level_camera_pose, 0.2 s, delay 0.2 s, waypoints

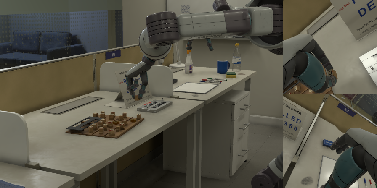R 331 268 2579, 0 100 0, -81 0 59, 119, tips 21 -14 152, 30 130 154, 6 130 155. L -24 452 2152, 2 99 -14, 92 -7 -38, 3, tips 22 -41 152, 24 -74 155, 9 -55 79. Base. Camera 555, 0 20 98, 100 0 0
R583567895500600500419500559119t500500500i500500500m500500500 L494613788502599486592493462003t500500500i500500500m500500500 B500500500

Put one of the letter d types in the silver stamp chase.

L500614814502598482592491462000t503488497i502513496
